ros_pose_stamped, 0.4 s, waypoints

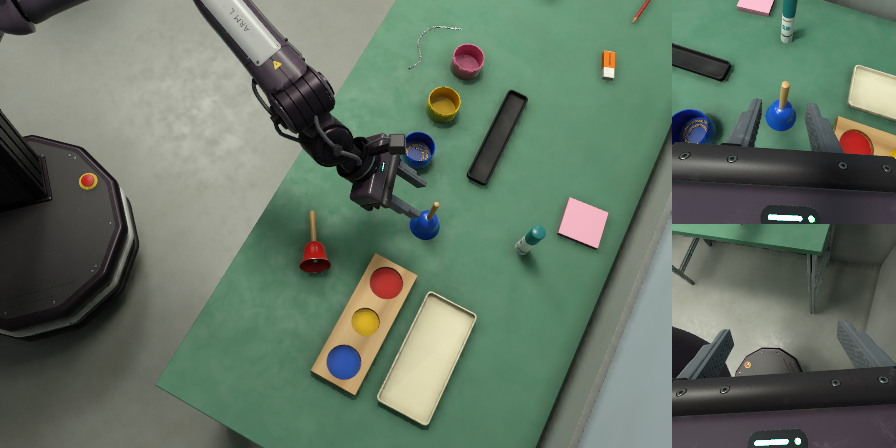R 302 -18 1189, 19 65 -73, 91 -39 -12, 110. L 401 814 917, 38 67 -64, 87 -49 0, 45. Camera 750 502 1989, -30 15 -94, 28 96 6
right_pose: {position: {x: 0.3021, y: -0.0179, z: 1.1893}, orientation: {x: -0.788, y: -0.496, z: -0.272, w: 0.244}}
right_gripper: {position: 0.1100}
left_pose: {position: {x: 0.4013, y: 0.8141, z: 0.9169}, orientation: {x: -0.782, y: -0.458, z: -0.365, w: 0.212}}
left_gripper: {position: 0.0454}

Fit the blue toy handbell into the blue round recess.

right_pose: {position: {x: 0.3025, y: -0.0175, z: 1.1892}, orientation: {x: -0.788, y: -0.496, z: -0.272, w: 0.244}}
left_pose: {position: {x: 0.4235, y: 0.8528, z: 0.8765}, orientation: {x: -0.782, y: -0.458, z: -0.365, w: 0.213}}
left_gripper: {position: 0.0304}
